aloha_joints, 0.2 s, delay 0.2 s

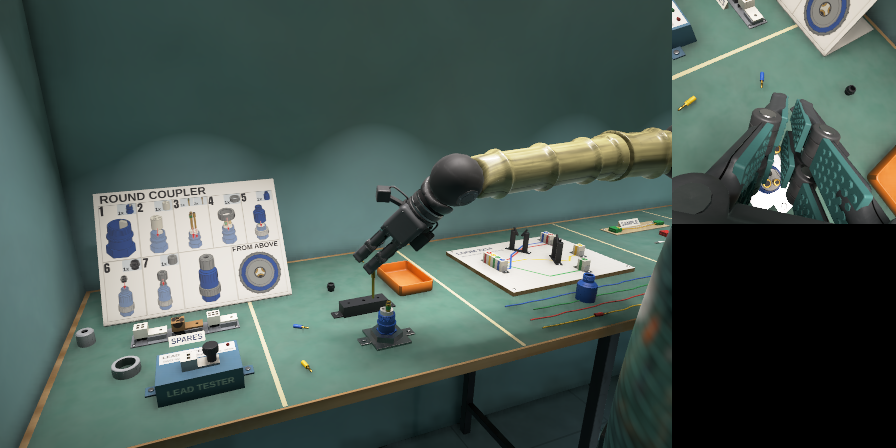R joints 98 66 81 133 56 60 58, 685 -200 173, 64 23 -73, 34 -94 0, 7. Torso joints 587. Camera 127 358 496, 73 -62 -31, -65 -76 -2
[1.719, 1.146, 1.420, 2.322, 0.984, 1.044, 1.015, 0.06, 0.587]

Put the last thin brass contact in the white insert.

[1.713, 1.188, 1.406, 2.348, 0.970, 1.028, 1.005, 0.00, 0.587]
